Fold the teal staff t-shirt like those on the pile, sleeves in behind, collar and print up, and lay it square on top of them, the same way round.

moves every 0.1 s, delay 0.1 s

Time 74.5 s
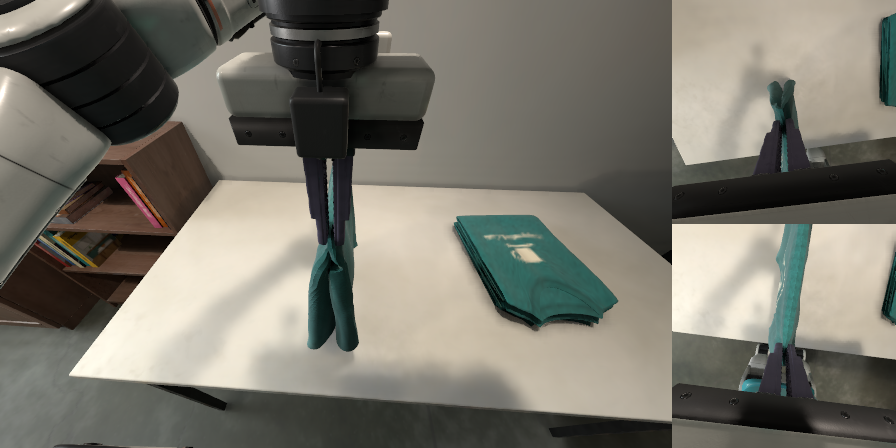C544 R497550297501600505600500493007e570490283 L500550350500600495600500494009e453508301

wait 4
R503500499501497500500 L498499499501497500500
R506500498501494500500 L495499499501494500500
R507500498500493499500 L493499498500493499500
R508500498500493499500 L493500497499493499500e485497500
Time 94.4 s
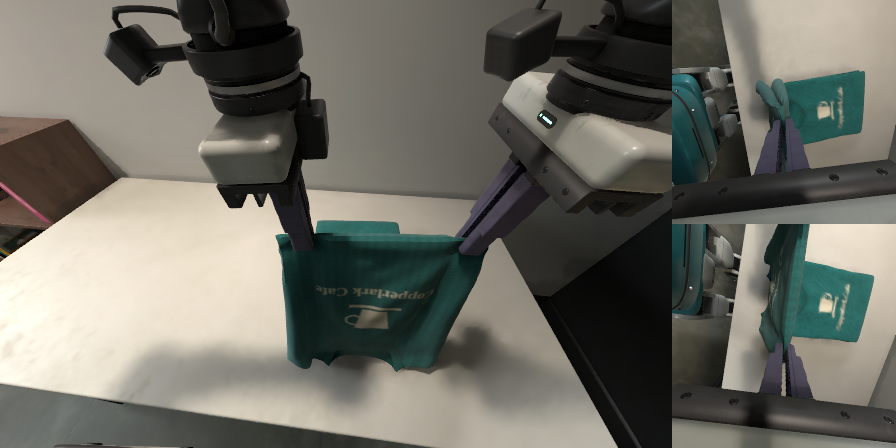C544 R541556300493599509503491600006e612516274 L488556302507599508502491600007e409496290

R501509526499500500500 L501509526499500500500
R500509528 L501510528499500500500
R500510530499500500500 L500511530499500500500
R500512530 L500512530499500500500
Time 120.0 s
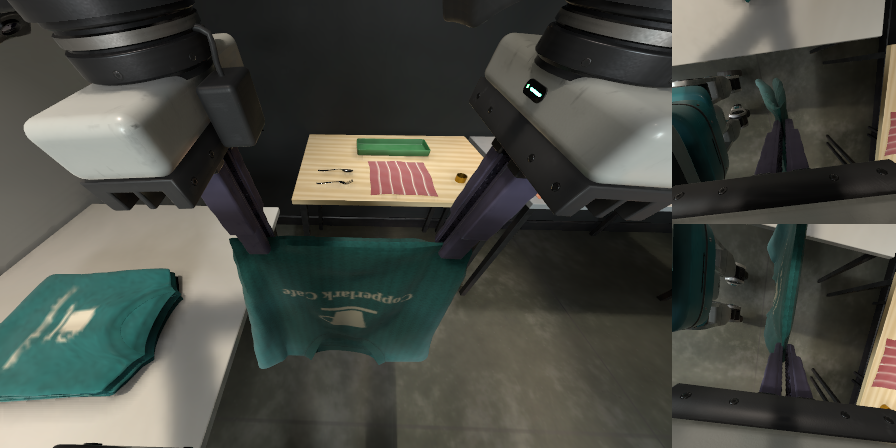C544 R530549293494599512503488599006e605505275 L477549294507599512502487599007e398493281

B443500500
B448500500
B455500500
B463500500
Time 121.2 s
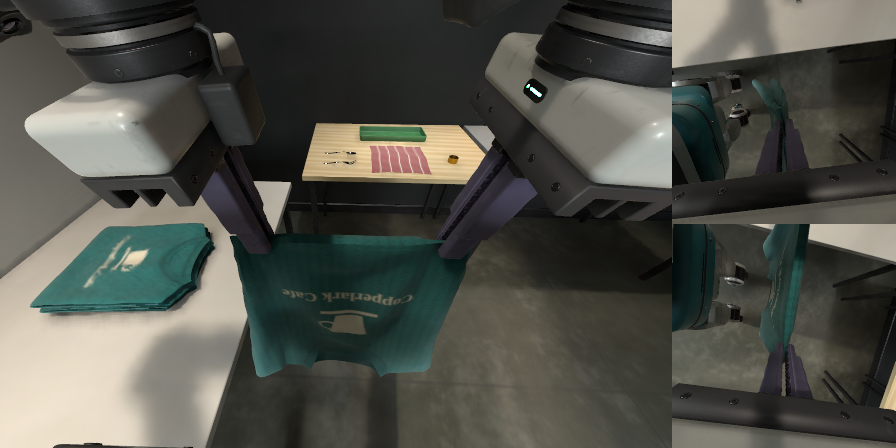C544 R530549293494599512503488599006e605505275 L477549294507599512502488599007e398493281

B499500532
B500500538
B500500544
R499500501500499500500 L499500500 B500500549
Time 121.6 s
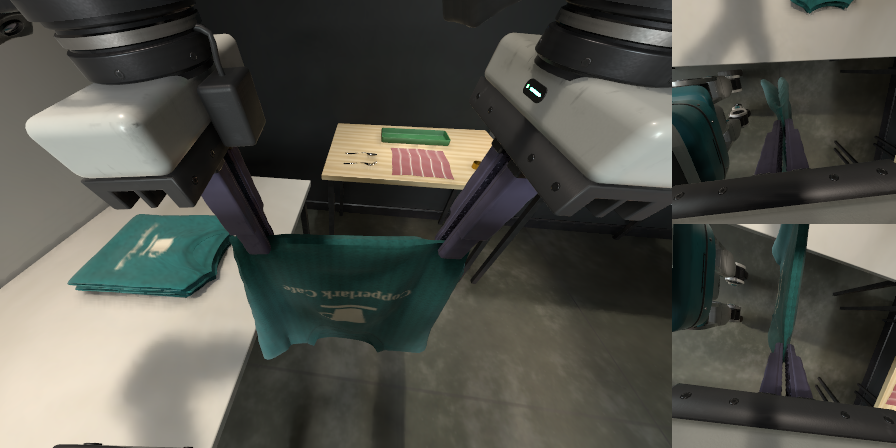C544 R530549293494599512503488599006e605505275 L477549294507599512502488599007e398493281

B500500554
B500500559
B500500564
B500500568
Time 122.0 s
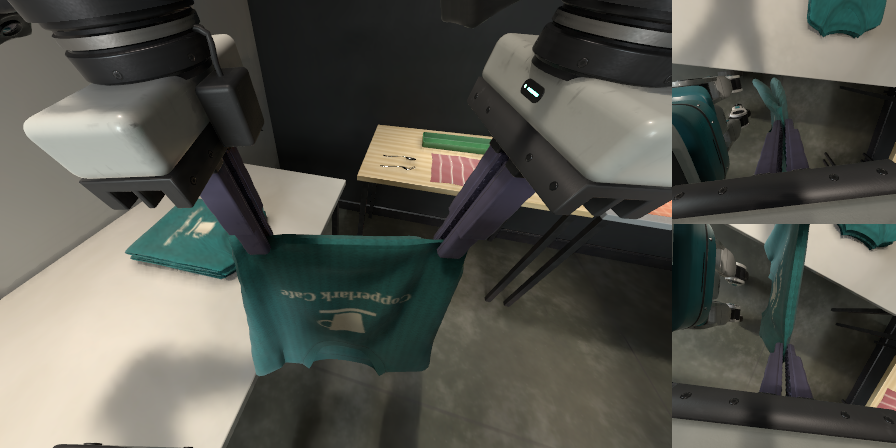C544 R529549293494599512502488599006e605505276 L477549294507599512502488599007e398493281

B500500572
B500500575
B500500577
B500500579
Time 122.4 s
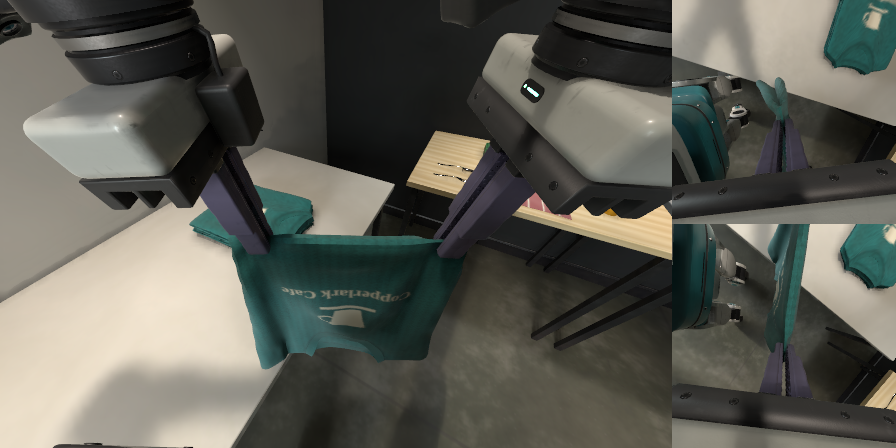C544 R529549293494599512502488599006e605505276 L477549294507599512503488599006e398493281

B500500582
B500500583
B500500583
B500500583
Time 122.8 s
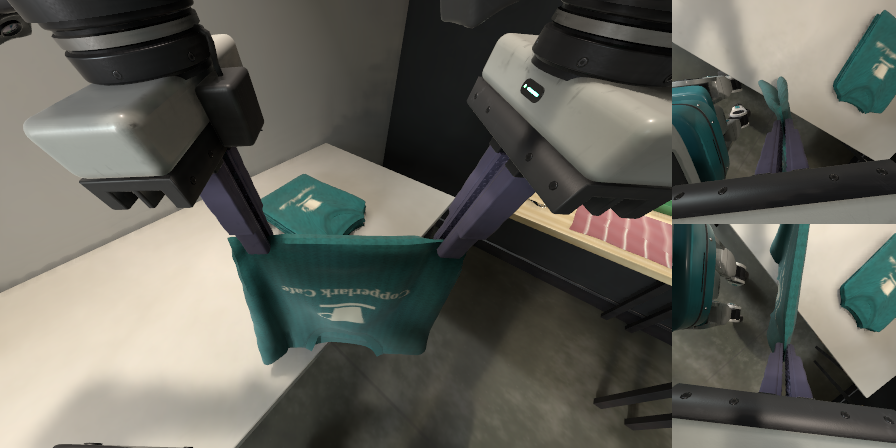C544 R529549293494599512502488599006e605505276 L477549294507599512503488599006e398493281

B500500583
B500500582
B500500581
B500500579
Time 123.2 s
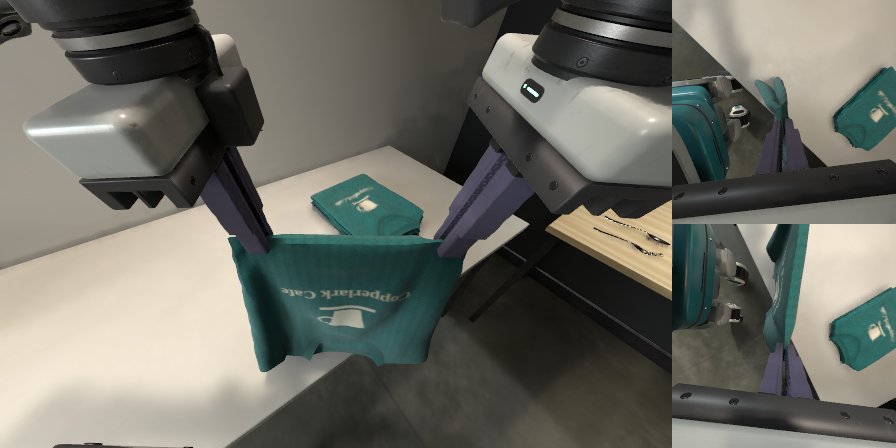C544 R529549293494599512502488599006e605505276 L477549294507599512503488599006e398493281

B500500576
B500500573
B500500570
B500500566
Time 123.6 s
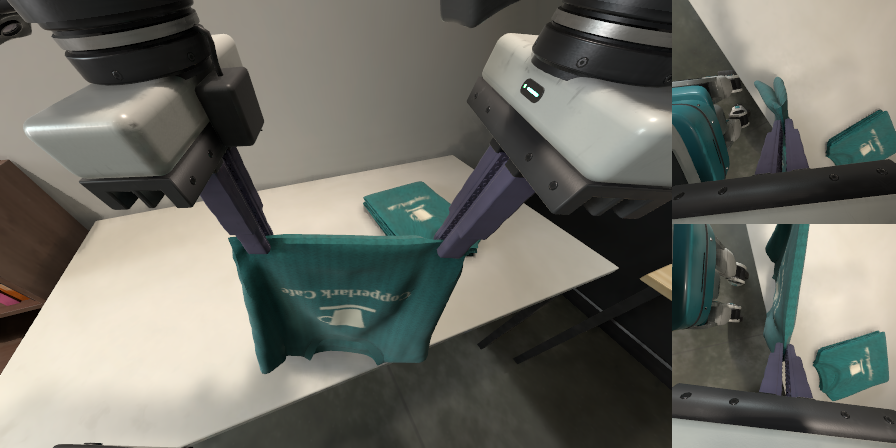C544 R529549293494599512502488599006e605505276 L477549294507599512503488599006e398493281

B500500562
B500500557
B500500552
B500500547
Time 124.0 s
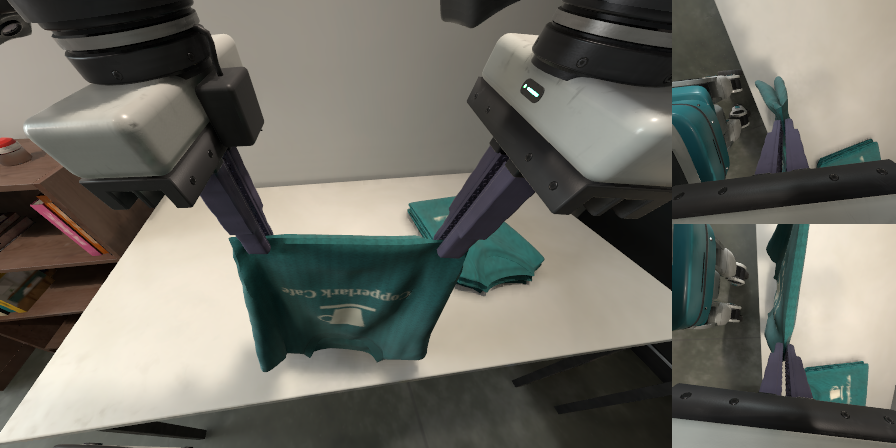C544 R529549293494599512502488599006e605505276 L477549294507599512503488599006e398493281

B500500542
B500500536
B500500529
R501500499 B500500522
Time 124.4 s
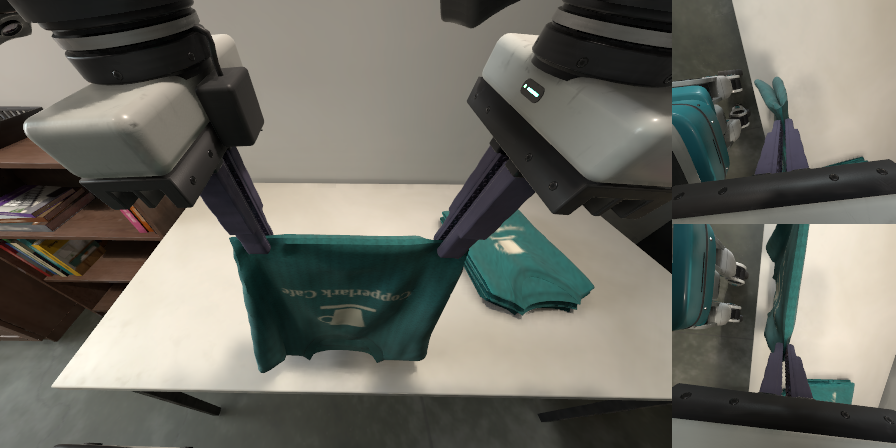C544 R529549293494599512502488599006e605505276 L477549294507599512503488599006e398493281

B500500516
L501499500 B500500510
hold
hold
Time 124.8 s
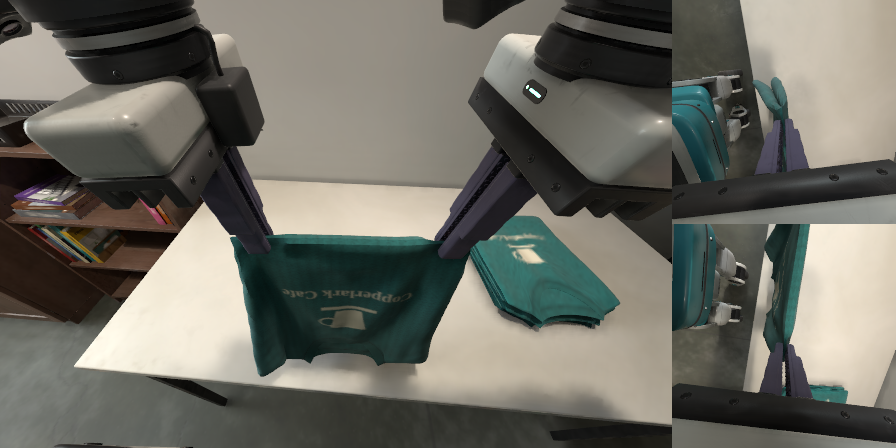C544 R530549293494599512502488599006e605505275 L477549294507599512503488599006e398493281

hold
hold
hold
hold
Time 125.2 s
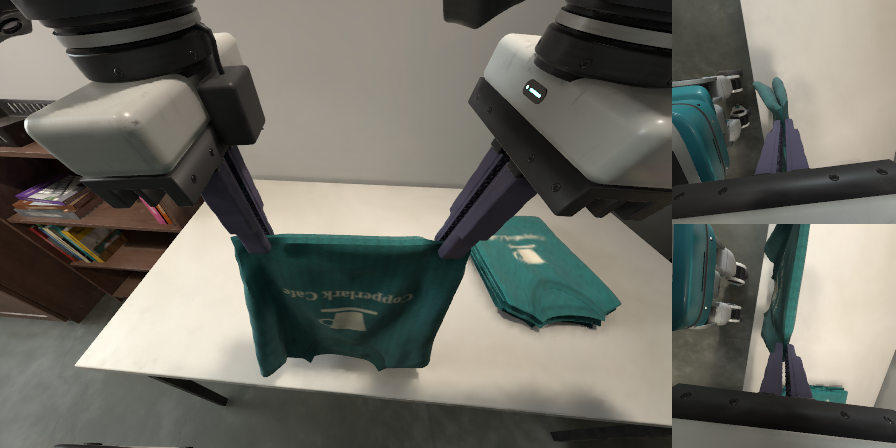C544 R530549293494599512502488599006e605505275 L477549294507599512503488599006e398493281

hold
hold
hold
hold
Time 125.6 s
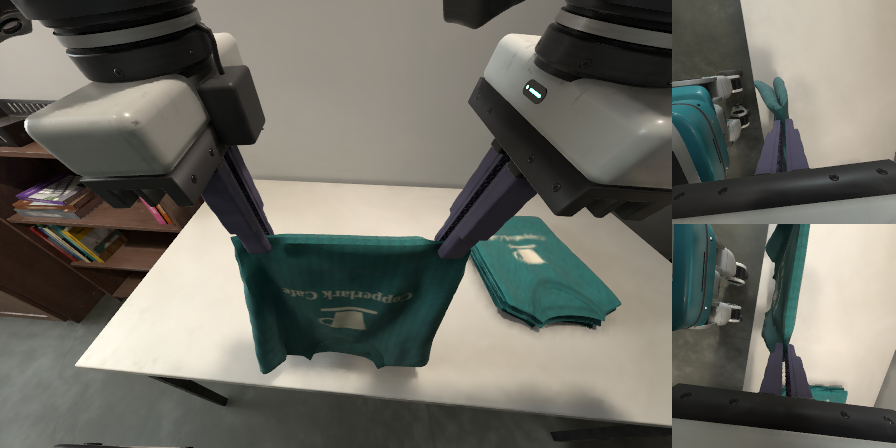C544 R530549293494599512502488599006e605505275 L477549294507599512503488599006e398493281

hold
hold
hold
hold
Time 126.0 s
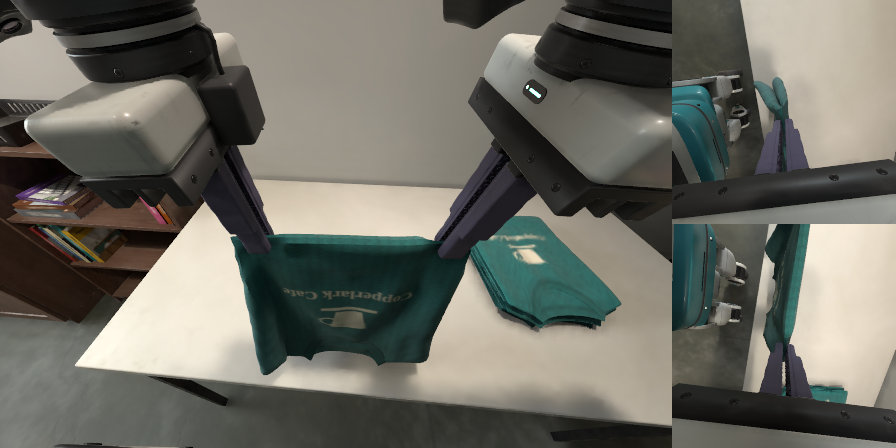C544 R530549293494599512502488599006e605505275 L477549294507599512503488599006e398493281

hold
hold
hold
hold
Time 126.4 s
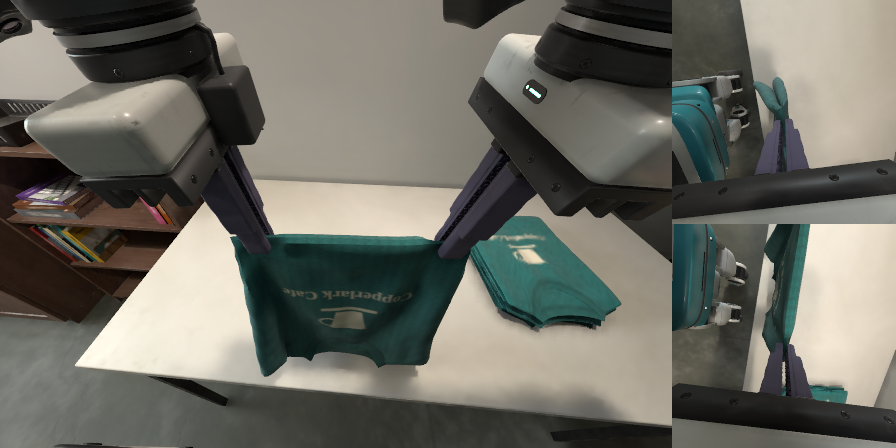C544 R530549293494599512502488599006e605505275 L477549294507599512503488599006e398493281

hold
hold
hold
R499504500 L499504500
R498509500499501500500 L498509500
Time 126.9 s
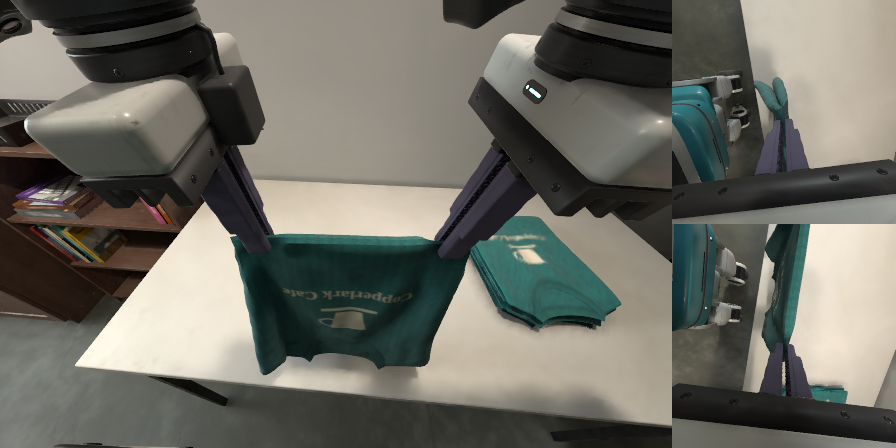C544 R530549293494599512502488599006e605505275 L477549294507599512503488599006e398493281

R497511500 L497511501499501500500
R497511501 L497511502
R497512501500501501500 L497512502499501500500
R497513501499501501500 L498513503
